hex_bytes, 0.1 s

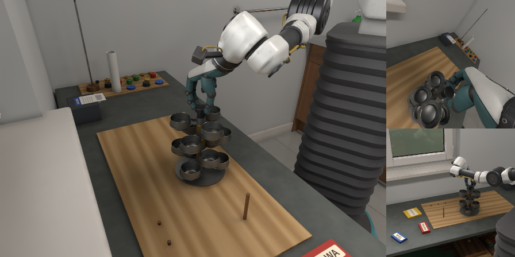R 20 317 628, 0 100 0, -65 0 76, 25, tips 14 26 124, 24 66 125, 6 66 125, -10 41 57, -21 40 52. Base. Camera 1320, 0 52 85, 100 0 0

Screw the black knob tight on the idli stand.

7F98037FA7FE7FF7E9E4A7F37B681980681F80680181F80C800800800800800800800800800
